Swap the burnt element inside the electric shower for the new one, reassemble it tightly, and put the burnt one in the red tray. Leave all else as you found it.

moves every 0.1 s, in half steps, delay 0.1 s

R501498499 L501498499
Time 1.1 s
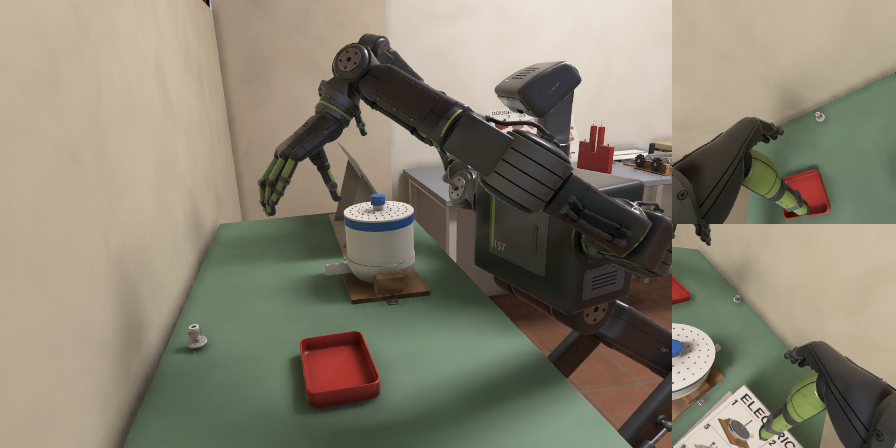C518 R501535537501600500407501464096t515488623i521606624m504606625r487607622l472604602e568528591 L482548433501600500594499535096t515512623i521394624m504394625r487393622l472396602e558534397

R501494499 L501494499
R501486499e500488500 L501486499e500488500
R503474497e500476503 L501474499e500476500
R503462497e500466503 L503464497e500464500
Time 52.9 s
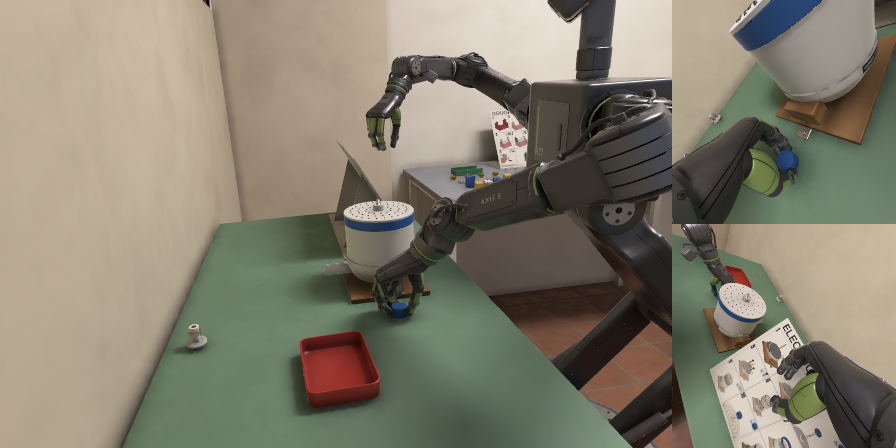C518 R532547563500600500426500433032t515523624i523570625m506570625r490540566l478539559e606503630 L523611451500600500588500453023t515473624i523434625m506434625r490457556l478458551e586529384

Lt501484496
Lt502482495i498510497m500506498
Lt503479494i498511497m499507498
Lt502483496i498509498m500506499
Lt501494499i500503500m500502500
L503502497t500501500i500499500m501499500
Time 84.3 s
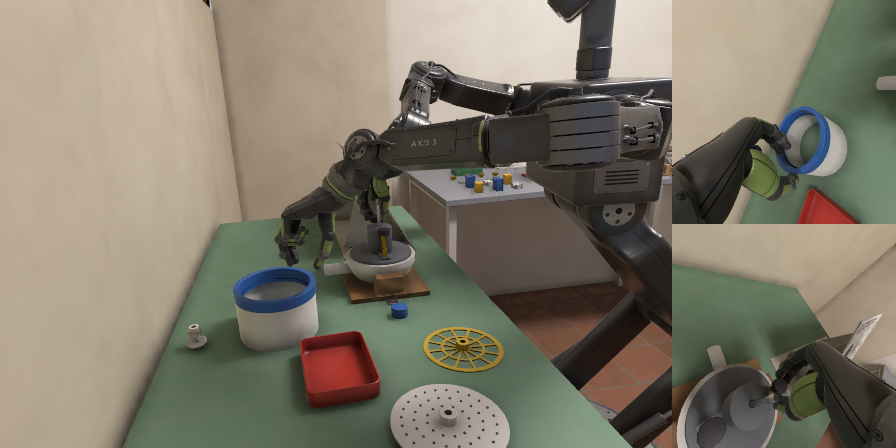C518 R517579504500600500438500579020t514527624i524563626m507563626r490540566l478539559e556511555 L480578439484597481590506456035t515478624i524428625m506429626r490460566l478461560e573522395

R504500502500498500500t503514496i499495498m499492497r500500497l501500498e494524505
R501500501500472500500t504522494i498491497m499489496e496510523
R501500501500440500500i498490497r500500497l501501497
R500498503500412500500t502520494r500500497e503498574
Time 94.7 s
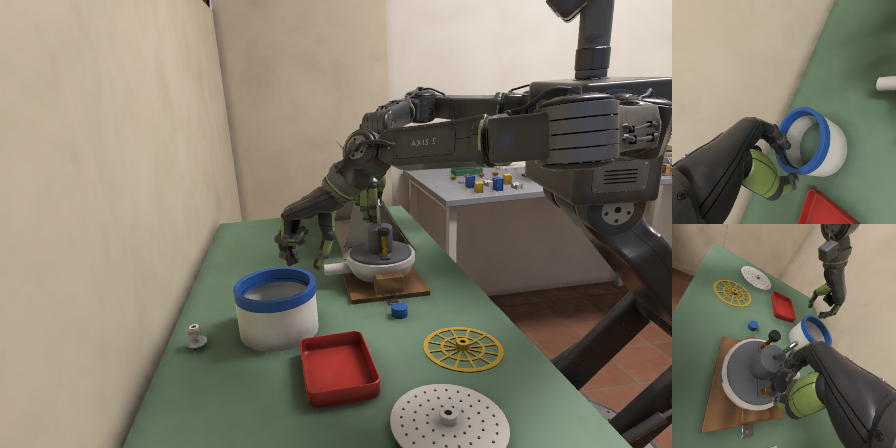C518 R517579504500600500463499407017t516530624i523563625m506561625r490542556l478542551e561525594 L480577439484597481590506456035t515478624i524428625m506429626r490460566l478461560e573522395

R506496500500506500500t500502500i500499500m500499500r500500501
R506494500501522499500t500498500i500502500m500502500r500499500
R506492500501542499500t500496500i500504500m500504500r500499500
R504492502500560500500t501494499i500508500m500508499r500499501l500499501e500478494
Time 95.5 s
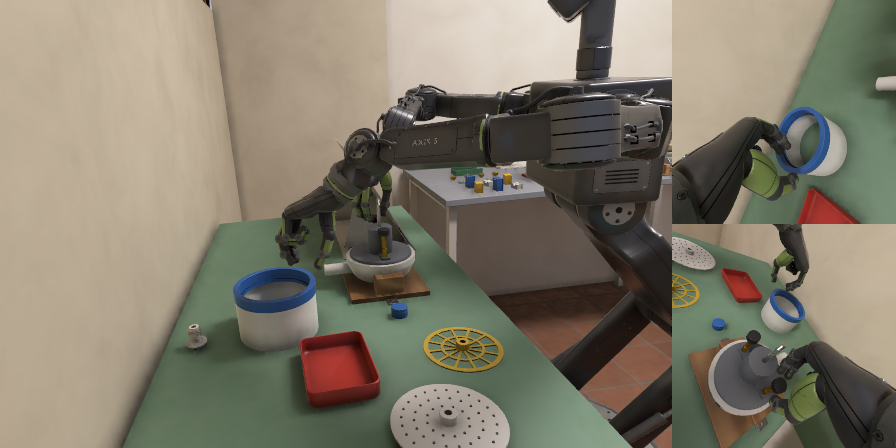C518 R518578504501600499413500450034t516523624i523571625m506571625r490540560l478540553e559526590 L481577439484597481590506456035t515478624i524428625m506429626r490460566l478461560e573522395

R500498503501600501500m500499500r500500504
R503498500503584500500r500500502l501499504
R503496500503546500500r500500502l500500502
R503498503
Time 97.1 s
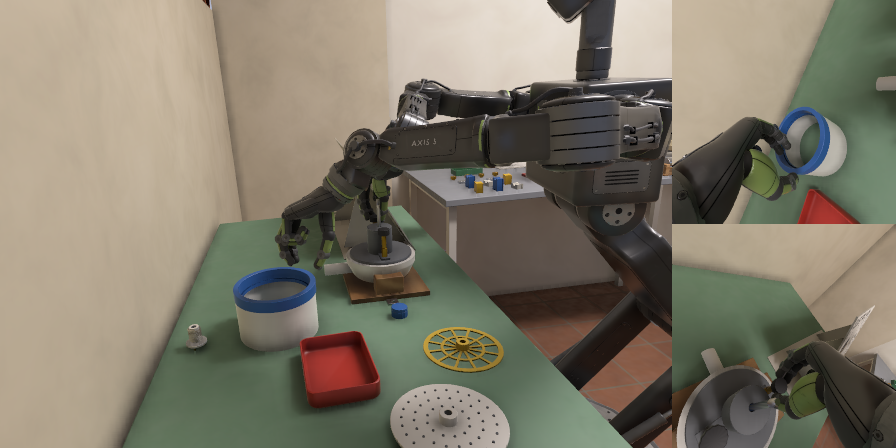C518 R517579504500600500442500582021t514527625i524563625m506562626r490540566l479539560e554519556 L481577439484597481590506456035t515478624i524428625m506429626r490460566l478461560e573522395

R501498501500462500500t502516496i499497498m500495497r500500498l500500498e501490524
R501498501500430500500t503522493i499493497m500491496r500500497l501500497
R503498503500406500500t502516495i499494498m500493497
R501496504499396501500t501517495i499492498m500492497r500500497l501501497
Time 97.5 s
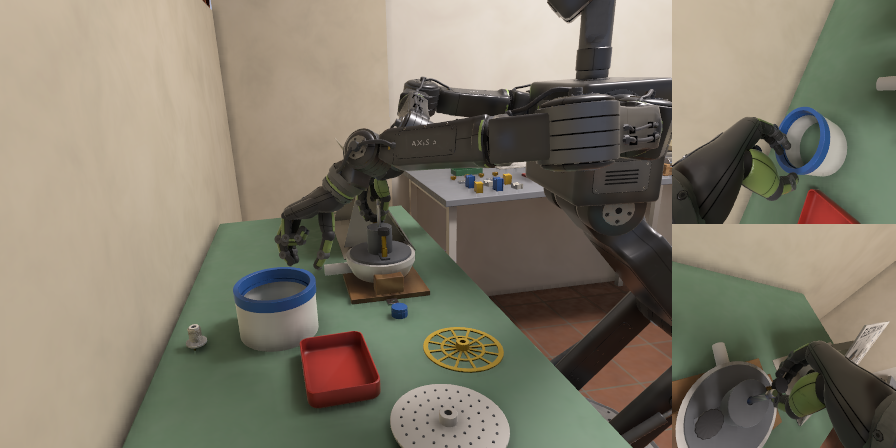C518 R517579504500600500416500555017t515530624i523563625m506562625r490540564l479539558e555517567 L481577439484597481590506456035t515478624i524428625m506429626r490460566l478461560e573522395

R500496503499394501500t500519494i499491497m499491496r500500497
R501496501500394500500t500521493i499490497m499490496l500500498
R501496501500396500500r500500497l500500498e523510577
R503496500499404501500l500500498
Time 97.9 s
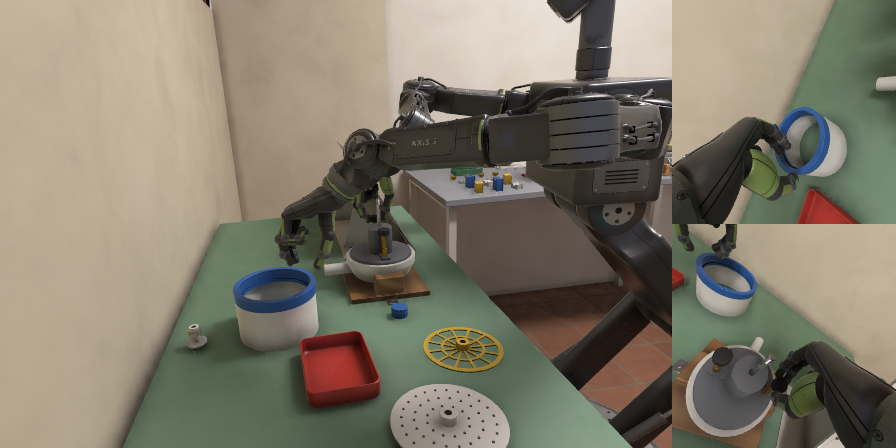C518 R517579504501600501402501478017t516530624i524563625m506561625r490540561l479540555e559518586 L480577439484597481590506456035t515478624i524428625m506429626r490460566l478461560e573522395

R503494500499414501500r500501497l500501498
R503496500499420501500
R503496500497424500500
R504496502497426500500t500520493i498490497r499501498l500501498
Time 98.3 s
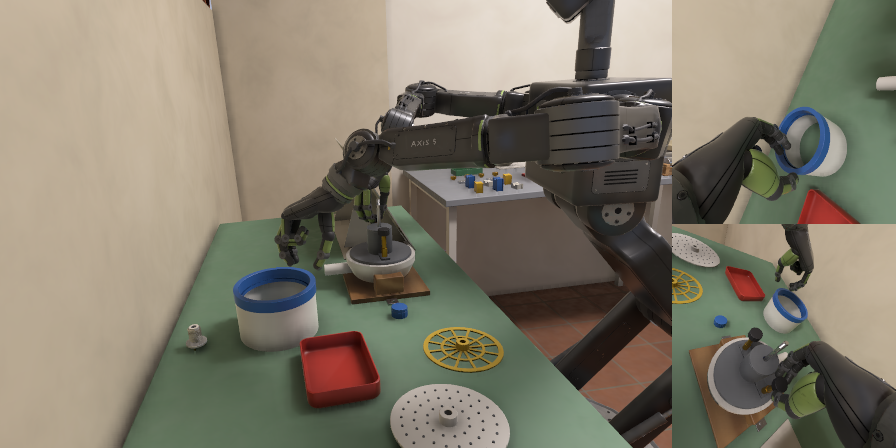C518 R517579504500600501435501424017t515530624i524563625m506561625r490541558l479541553e561523594 L480577439484597481590506456035t515478624i524428625m506429626r490460566l478461560e573522395

R503496500499442501500e496522496
R506496500499472501500
R506496500500492500500t499520493i499491497r500502499
hold
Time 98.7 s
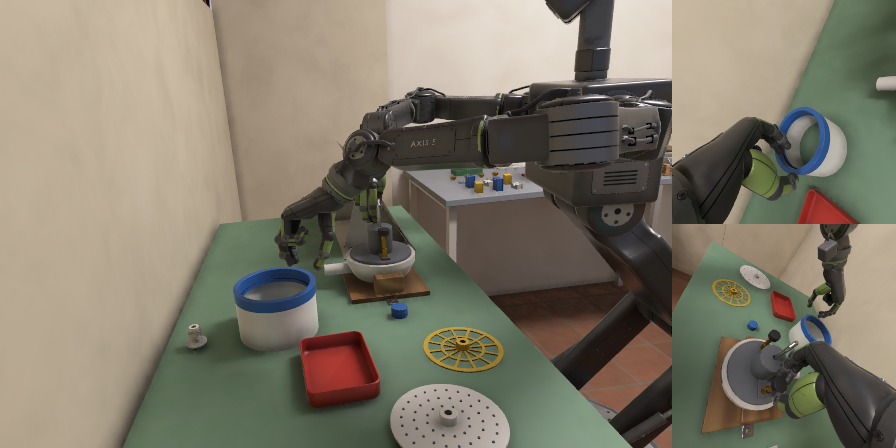C518 R517579504500600499463499407017t516530624i523563625m506561625r490542556l478541551e561525594 L480578439484597481590506456035t515478624i524428625m506429626r490460566l478461560e573522395

hold
R506496500500502500500t499510497i500495499m500495498r500499500
R506496500501506501500t501500500i500500501m500499500
R506494500503524500500t500498500i500502500m500502500
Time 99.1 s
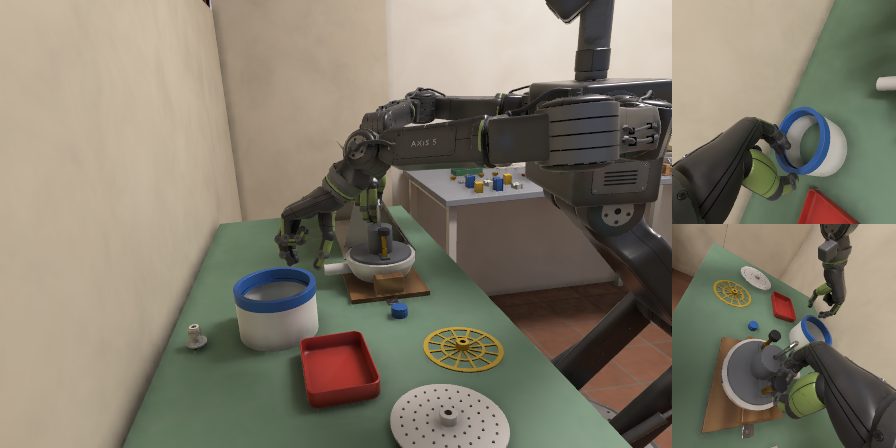C518 R517579504500600499462499408017t516530624i523563625m506561625r490542556l478541551e561525594 L480577439484597481590506456035t515478624i524428625m506429626r490460566l478461560e573522395

R504492502501542499500t500496500i500505500m500504500
R504492502500558500500t500494500i500508500m500508499r500499502l500499501e500484497
R503494503500570500500i500509500m500508499r500499504l500499503e493514490
R500498503500576500500t499497500i501504500m500505500l501497504e487540480
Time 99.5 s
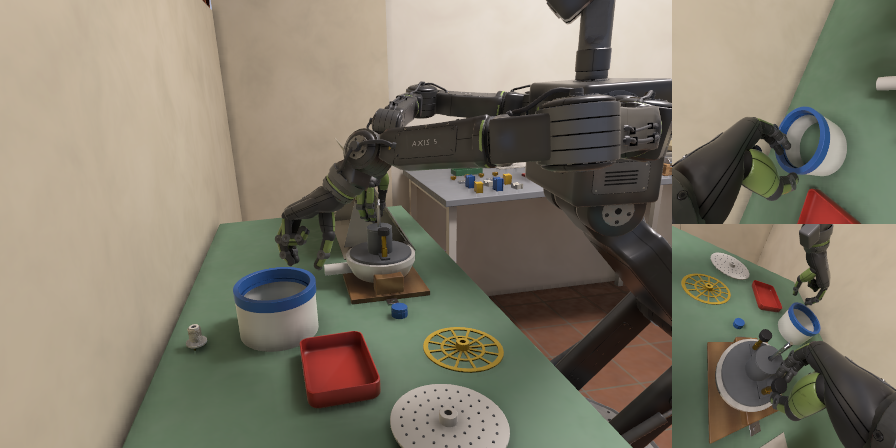C518 R518578504500600500433500426029t516525624i523569625m506568625r490541557l478541551e561523593 L481577439484597481590506456035t515478624i524428625m506429626r490460566l478461560e573522395

R500500503500588500500i501500500r500499506l501499506
R500498503500598500500m501499500l500500504
R501496501500600500500r500500504l500500503
R501498501501586501500r500500502l500500502
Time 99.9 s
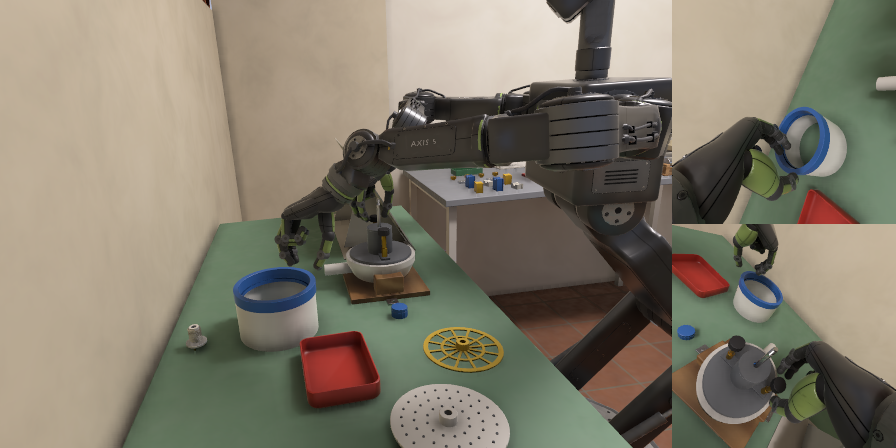C518 R517578504501600499401501485033t515523624i524570625m506571625r490540563l478539557e557526583 L480578439484597481590506456035t515478624i524428625m506429626r490460566l478461560e573522395

R501498501501546501500r500500502
Rr500500502l500500502
hold
hold
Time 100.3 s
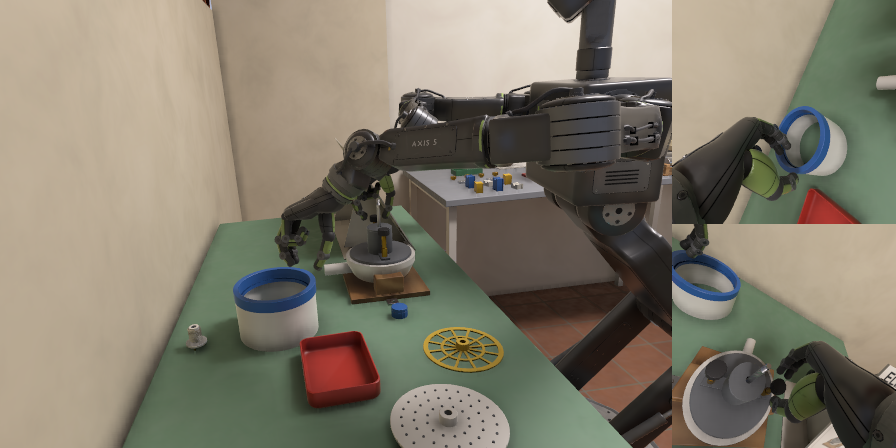C518 R517578504500600499401500515033t515523624i524570625m507570625r490540566l478539559e555526578 L480577439484597481590506456035t515478624i524428625m506429626r490460566l478461560e573522395

hold
R503500500501544499500t500504500i500497500m500497500
R503502500501586499500t500505500i500495500m500495500e486504417
R504504499500586500500t500505500e490486416
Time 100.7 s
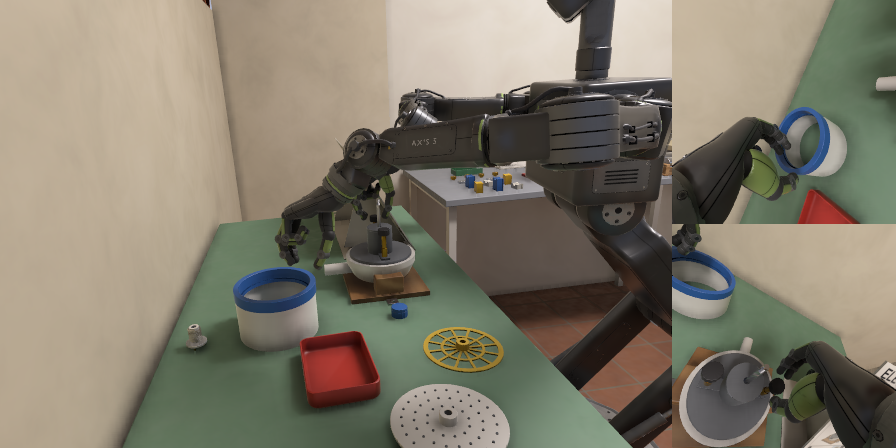C518 R517578504500600500407501536029t515524624i524569625m507569625r490540566l478539560e554526569 L481577439484597481590506456035t515478624i524428625m506429626r490460566l478461560e573522395

R501502501500570500500t500504500i500495500m500495500e498464433
R501500504500554500500t500504500i500495500m500495500e503456448
R504498504500542500500t500499500i500495500m500495500e504468458
R503498503500528500500i499500500m500495500
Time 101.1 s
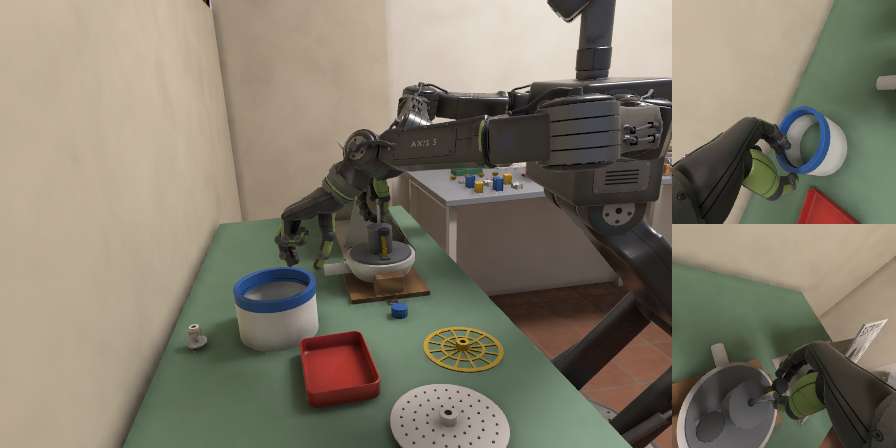C518 R517579504500600500435500576020t515528625i524563626m507563625r490540566l478539560e554518558 L480577439484597481590506456035t515478624i524428625m506429626r490460566l478461560e573522395

R501498501500514500500t501509498i499497499m499497499r500500499l501500499
R501498501500490500500t502518495i499494498m499495497r500500497l501500497
R504498502500462500500t503521494i499491497m499493496e498508527
R503498503500430500500t502516496i499493498m500494497r500500497l501500497
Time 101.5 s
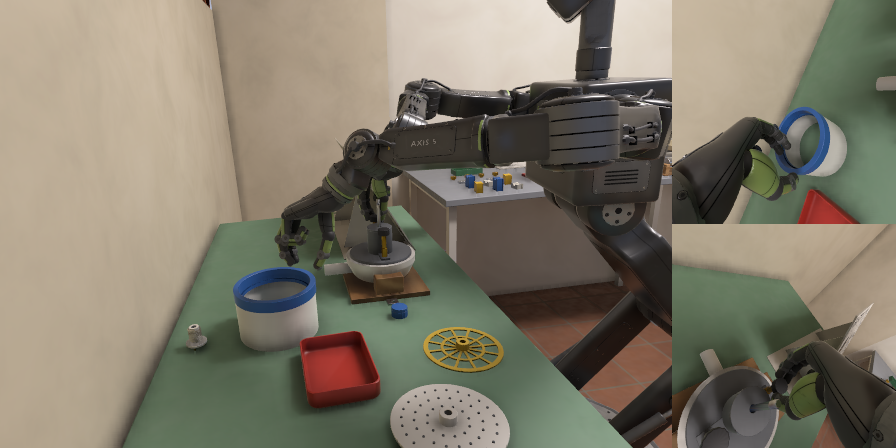C518 R517579504500600500436500577018t515529624i524563625m506562625r490540564l479539558e554519559 L480577439484597481590506456035t515478624i524428625m506429626r490460566l478461560e573522395

R500498503500406500500i499492498r500500497l501500497
R500498503499398501500r500500497
R500498503499396501500t501518494i498491497m500493497r500500497l500500498e518496593
R501498501501394501500t502520494i498490497m500492497r500500497l500500498
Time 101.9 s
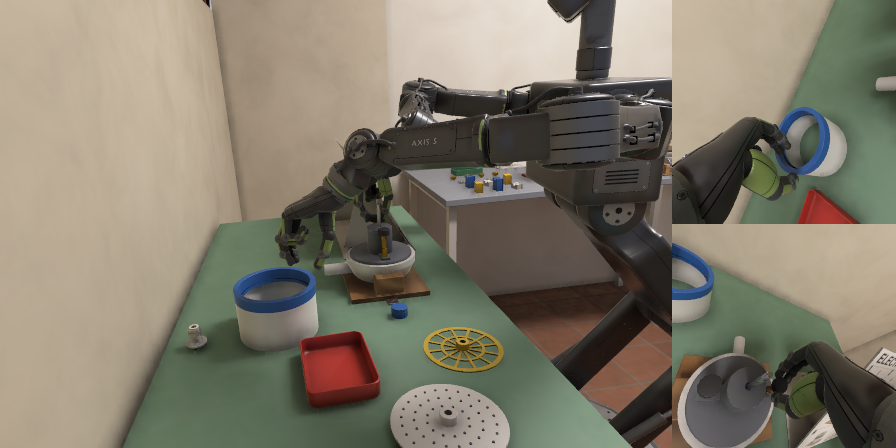C518 R517579504501600500402501519018t515529624i524562626m506562625r490540561l480539555e556518578 L481577439484597481590506456035t515478624i524428625m506429626r490460566l478461560e573522395

R501496501501394501500t502521493i498490496m499492496l500500498
R503496503499404501500r500501498l500501498e522514564
R504496502497412500500t501520493
R503496500497418500500i498489496r499501498l500501499
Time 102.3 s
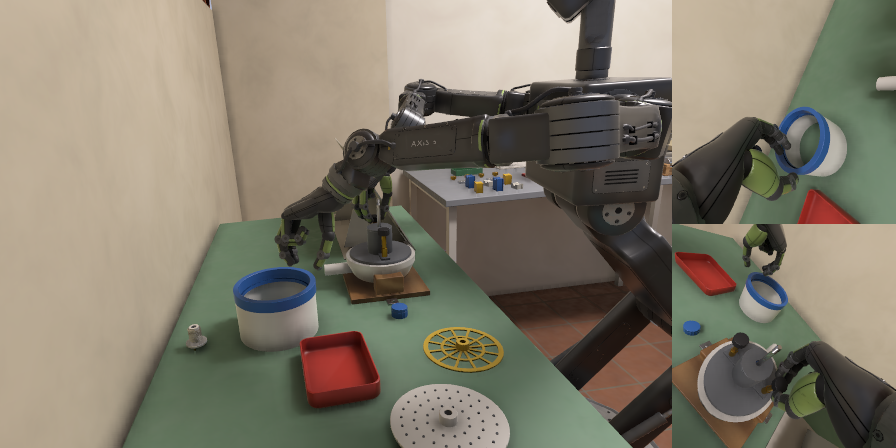C518 R517579504500600501416501446017t515531624i524563625m506562625r491540558l479540552e561520592 L480578439484597481590506456035t515478624i524428625m506429626r490460566l478461560e573522395

R503496500497422500500
R501496501499426501500
R503496500499446501500r500502499l500501499
R504496499499474501500
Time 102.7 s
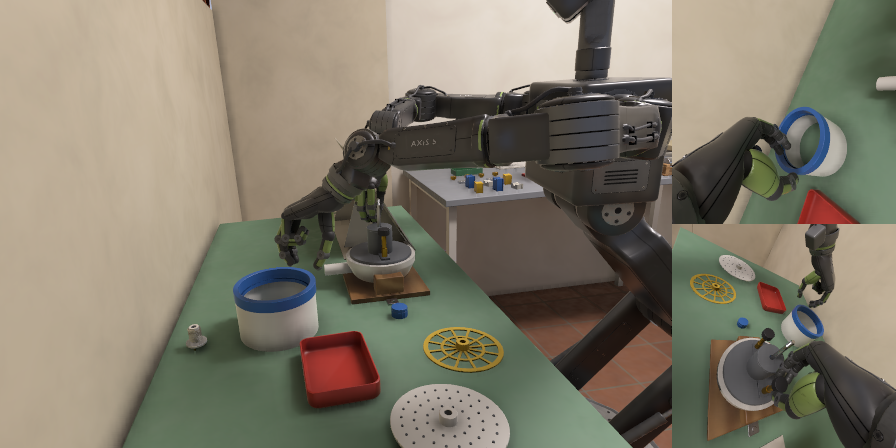C518 R517579504500600500458500409017t516531624i523563625m505562625r490541557l479540552e561526594 L480577439484597481590506456035t515478624i524428625m506429626r490460566l478461560e573522395

hold
R506496500
Rt498519493i499489497
Rt499518494
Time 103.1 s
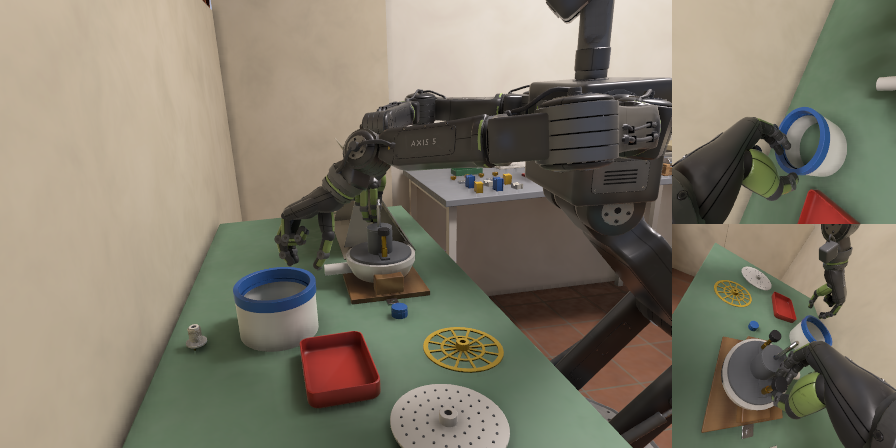C518 R517579504500600499464499407017t515531624i524563625m505562624r490543556l478541551e561527594 L480577439484597481590506456035t515478624i524428625m506429626r490460566l478461560e573522395

R503496500500502500500t500509498i499495499m500496499
R503496500501504499500t501500500i500501500m500499500
R503494500501516499500t501498500i500503500m500502500e500482497
R501492501500536500500t501496500i500505500m500504500
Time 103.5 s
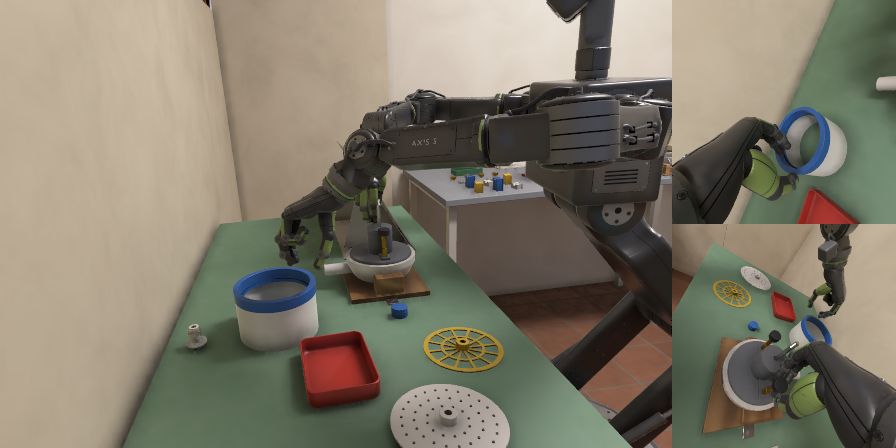C518 R517579504501600500461500408019t514529624i524563625m505562625r490543556l478541551e561525594 L480577439484597481590506456035t515478624i524428625m506429626r490460566l478461560e573522395

R503492503500554500500t501495500i500508501m500507500r500499502l500499501
R503496503500564500500t501495500i500508500m501507500r500499504l500499503e496504493
R503498503500572500500t500497500i500503500m501504500r500497505l501497504e489542485
R500498503500584500500t500499500r500499506l501499505e484538471
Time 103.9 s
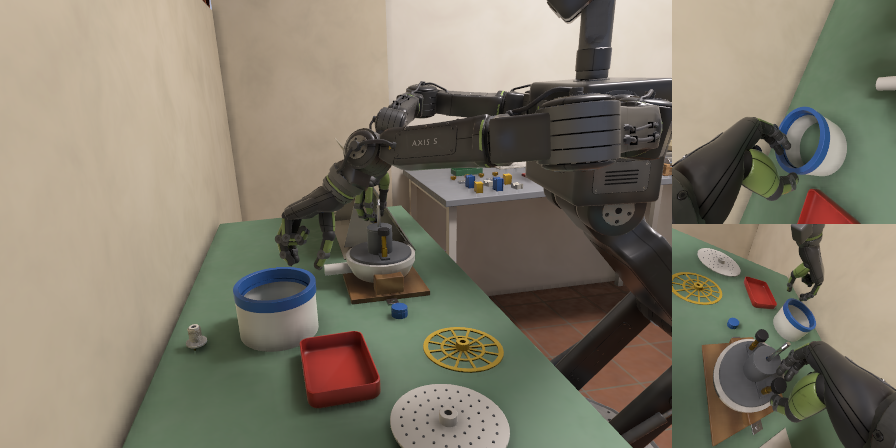C518 R518578504501600500427500432032t515523624i524571625m506570625r490541559l478540553e561525593 L481577439484597481590506456035t515478624i524428625m506429626r490460566l478461560e573522395

R500498503500594500500
R501498501500600500500r500500504l500500502
R503498500501598501500l500500502
R504498502503562500500r500500502
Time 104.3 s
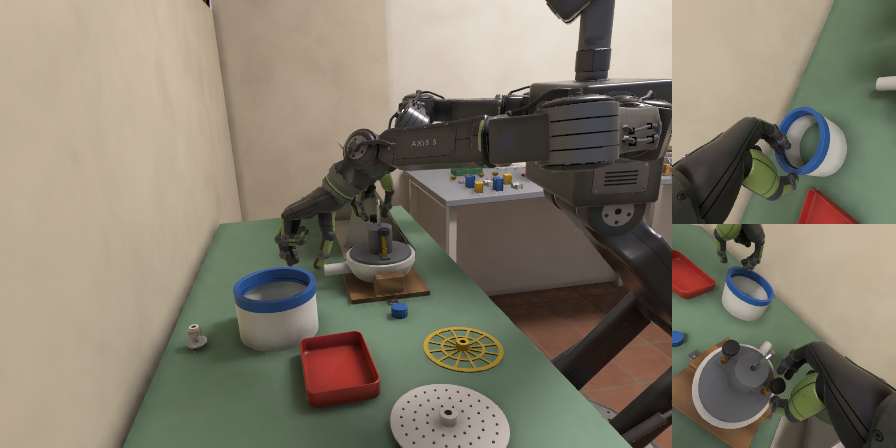C518 R517578504500600499400500496032t515523624i523570625m506570625r490540564l479539557e556527580 L480577439484597481590506456035t515478624i524428625m506429626r490460566l478461560e573522395

R503498503501522499500l500500502
hold
hold
hold
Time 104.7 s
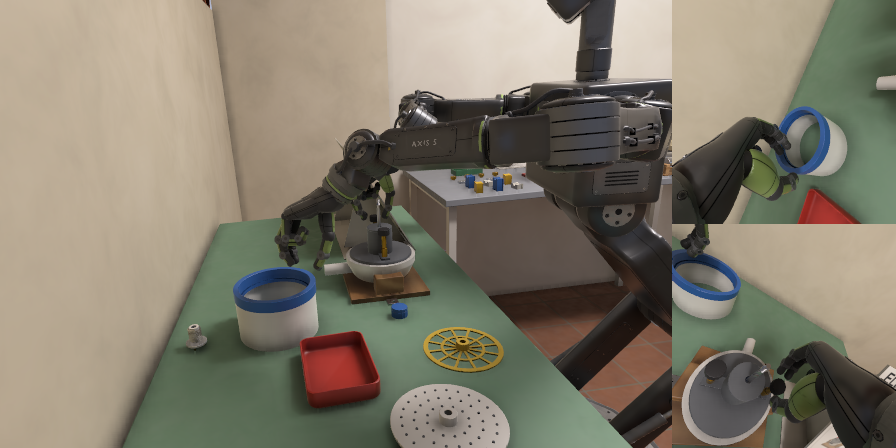C518 R517578504500600500401500514032t515523624i523570625m506570625r490540566l478539559e555527578 L480577439484597481590506456035t515478624i524428625m506429626r490460566l478461560e573522395

hold
L503498500
R503500500
hold
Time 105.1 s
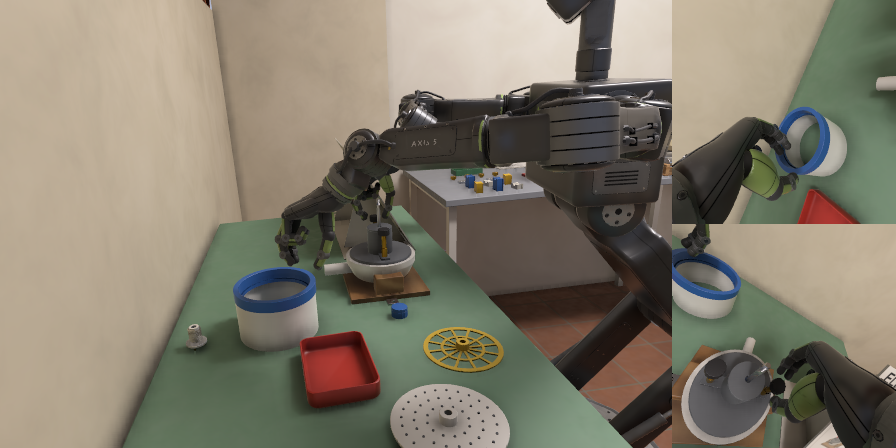C518 R517578504500600500401500514032t515523624i523570625m506570625r490540566l478539559e555527577 L480577439484597481590506456035t515478624i524428625m506429626r490460566l478461560e573522395

R504498502
hold
hold
R501500501500546500500t500505500i500495500m500496500
R501502501500588500500e486500417
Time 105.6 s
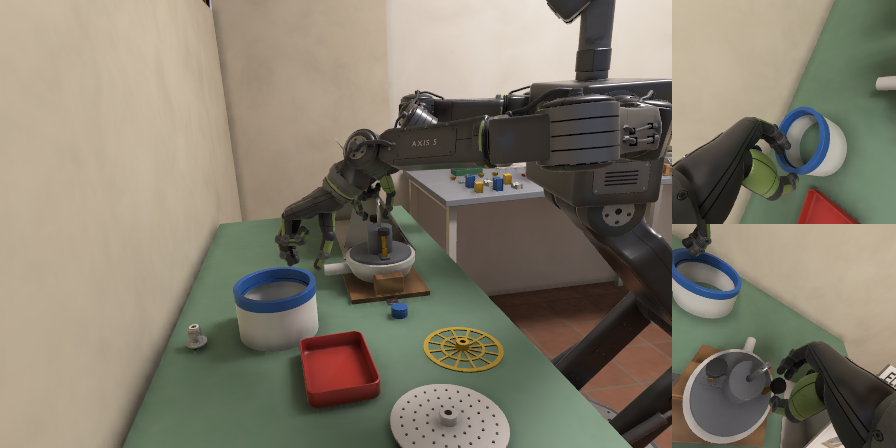C518 R517578504500600500402500518032t515523624i524570625m506570625r490540566l478539559e555527574 L481577439484597481590506456035t515478624i524428625m506429626r490460566l478461560e573522395

R504502499500588500500t500505500i500495500m500495500e490482416
R503502500500570500500t500504500i500495500m500495500e498462433
R501502504500554500500t500504500i500495500m500495500e502466449
R503498506500540500500t500504500i500500499m500501500
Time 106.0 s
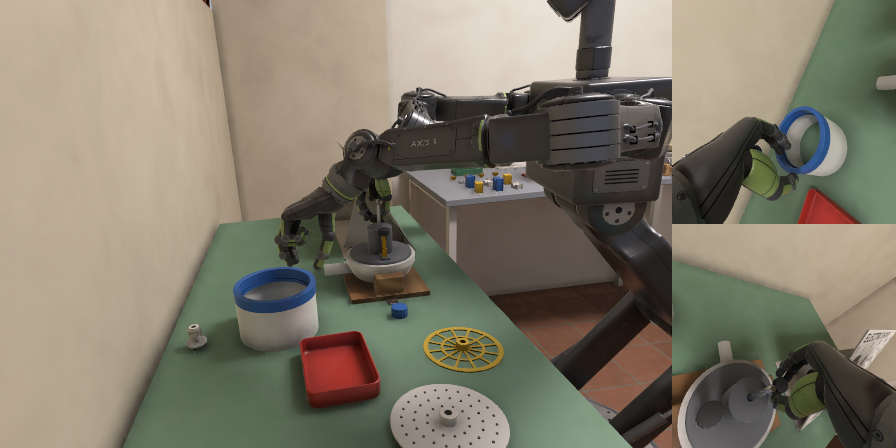C518 R517579504500600500429500571021t515529624i524564626m506565625r490540566l478539559e554521560 L480578439484597481590506456035t515478624i524428625m506429626r490460566l478461560e573522395

R504498504500528500500t501507498i499497499m500498499
R503498503500516500500t502515495i499494498m500494497r500500497l501501498
R501498501500490500500t503521492i498489497m500490496
R500498503501462501500t503520493r500500497l501501497
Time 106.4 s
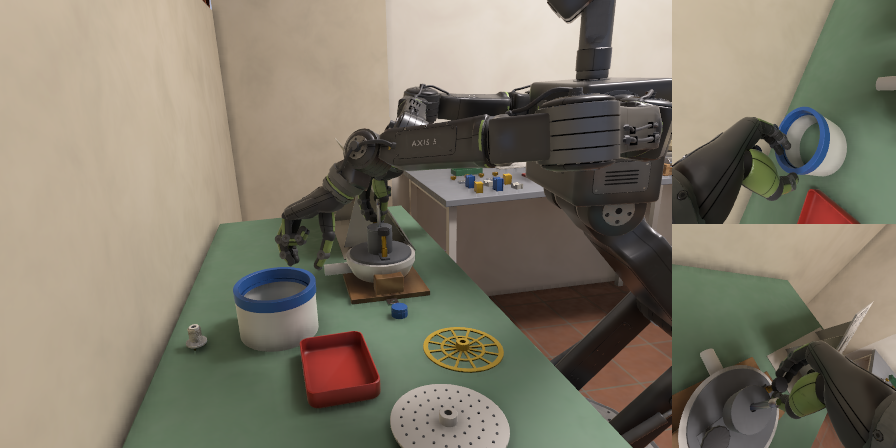C518 R517579504500600500442500581018t515530624i524564625m506563625r490540564l479540558e554522557 L480577439484597481590506456035t515478624i524428625m506429626r490460566l478461560e573522395

R500496503501430501500i498488497r500500497e504480554
R500496503500406500500t502520493r500500497l500500498
R500496503500396500500r500500497l500500498
R501496501499394501500i499489496r500500497l500500498e518496593
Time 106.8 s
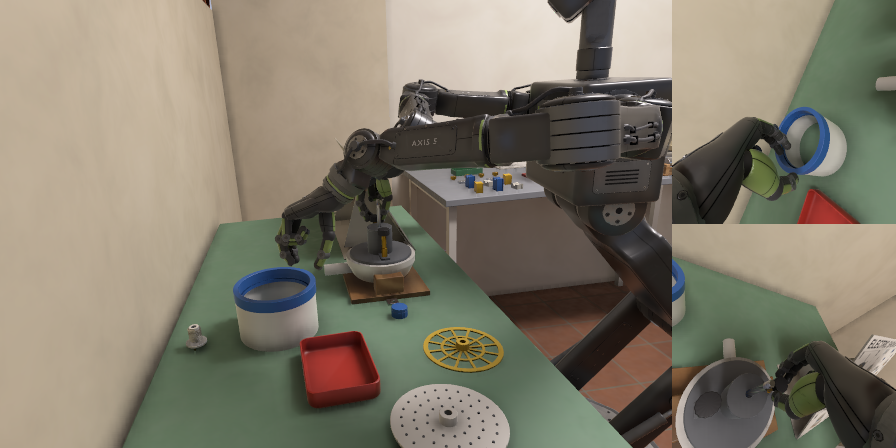C518 R517579504500600500407500538017t515530624i523563626m506562624r490540561l479540555e555519573 L481577439484597481590506456035t515478624i524428625m506429626r490460566l478461560e573522395

R501496501499392501500
R503496500500394500500t502521493r500501497l500501498
R503496500499402501500e522512564
R504496499499408501500
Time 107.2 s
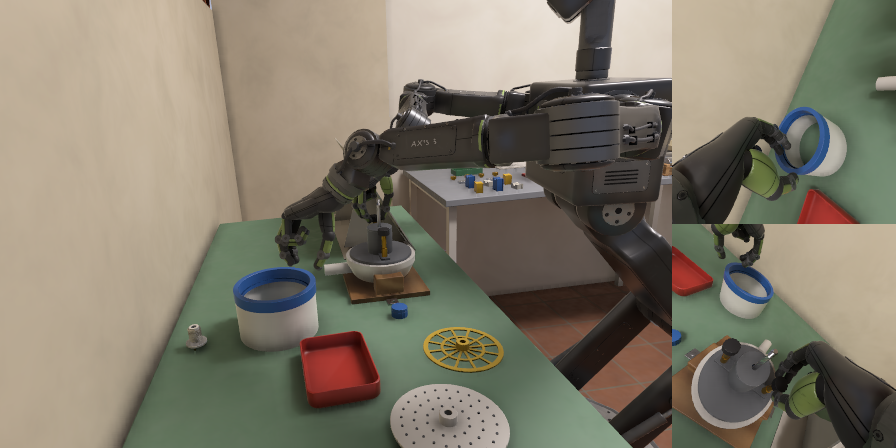C518 R517579504501600501408501461017t515531624i524563625m507562624r490541558l479541553e560520590 L480578439484597481590506456035t515478624i524428625m506429626r490460566l478461560e573522395

R504496499499416501500r499501499l500501498
R504496499497422500500
R504496499499424501500
R504496499499446501500m499492497r500501499
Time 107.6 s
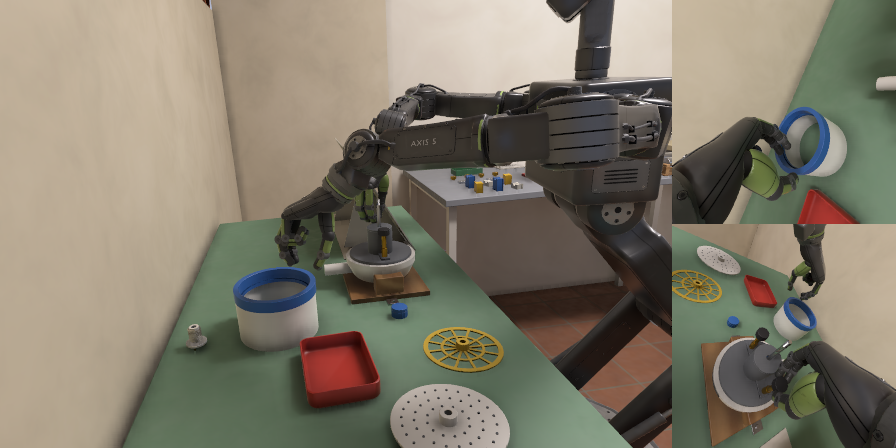C518 R517579504500600500448500415017t515531624i524563625m507562624r490542556l478542551e561525594 L480578439484597481590506456035t515478624i524428625m506429626r490460566l478461560e573522395

R506496497500476500500
R507496499
hold
Rt501519494i499491497m500494498
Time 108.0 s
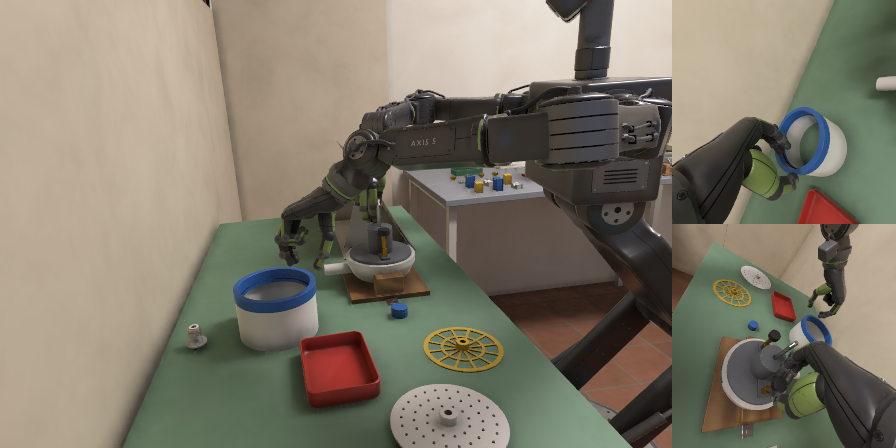C518 R517579504500600500463500407017t516530624i524563625m506561625r490543556l478542551e561527594 L480578439484597481590506456035t515478624i524428625m506429626r490460566l478461560e573522395

Rt501509498i499496499m500497499
R506496500500504500500t501499500i500501500m500500499
R506494500500518500500t501497500i500503500m500502500
R506492500500538500500t501496500i500505500m500504500
